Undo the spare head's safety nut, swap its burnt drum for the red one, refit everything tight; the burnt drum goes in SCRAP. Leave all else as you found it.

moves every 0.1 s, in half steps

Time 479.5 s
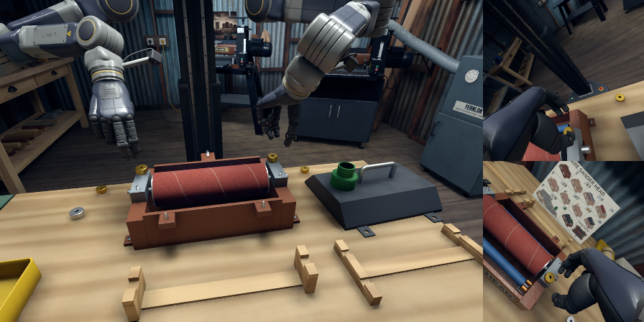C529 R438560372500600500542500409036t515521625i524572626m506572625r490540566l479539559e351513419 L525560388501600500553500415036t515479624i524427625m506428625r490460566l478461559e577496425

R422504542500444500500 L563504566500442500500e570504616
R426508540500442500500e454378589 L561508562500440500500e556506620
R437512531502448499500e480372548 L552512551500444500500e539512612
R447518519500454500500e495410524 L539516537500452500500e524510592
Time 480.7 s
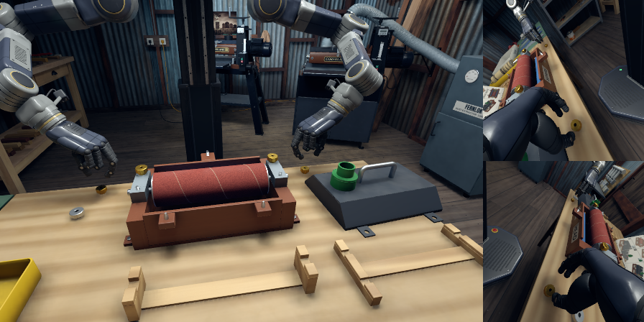C529 R409585386500600501600500505036t515521625i524572625m506572625r490540566l479539559e343506439 L548585411500600500597500524036t515479624i524427625m506428625r490460566l478461559e588510485

R499522503 L499522503499490498500
R498504505499498503500
R499498503
hold
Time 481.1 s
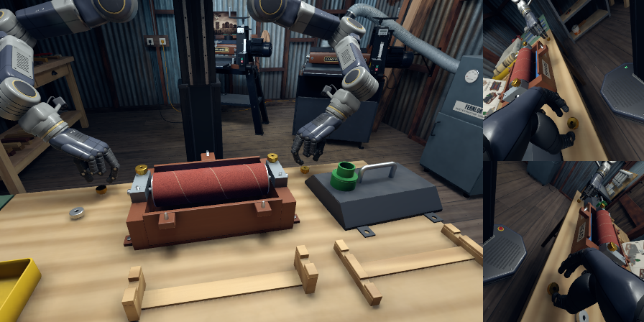C529 R409588386499600500600501509036t515521625i524572625m506572625r490540566l479539559e343508438 L548588412501600500596499528036t515479624i524427625m506428625r490460566l478461559e588511486

hold
hold
L498500501
R498498501 L497500499
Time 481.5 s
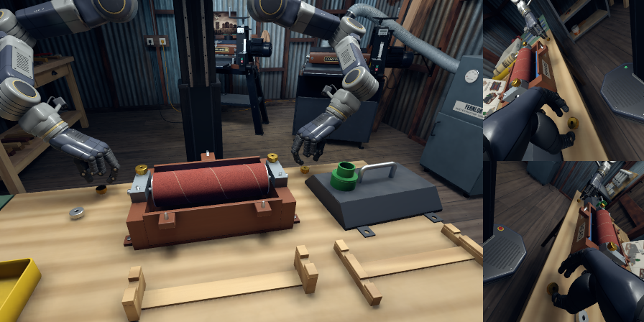C529 R409588386499600500600501509036t515521625i524572625m506572625r490540566l479539559e343508438 L548588411501600500596499528036t515479624i524427625m506428625r490460566l478461559e588511486

hold
hold
hold
R496510500499500498500 L499508503
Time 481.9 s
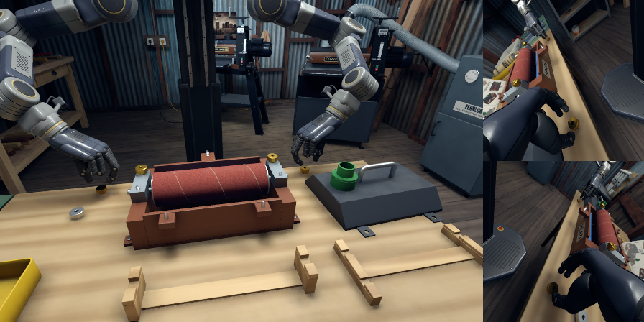C529 R409588385499600500600501509036t515521625i524572625m506572625r490540566l479539559e343508438 L548588411501600500596499528036t515479624i524427625m506428625r490460566l478461559e588511486

R489518500 L496518502
R490524502 L496524502
R496526502t500505500i500495500m500495500 L499526503501498502500t500497500i499504500m500504500
R498526501t500506500 L499526503t500496500i499505500m500505500
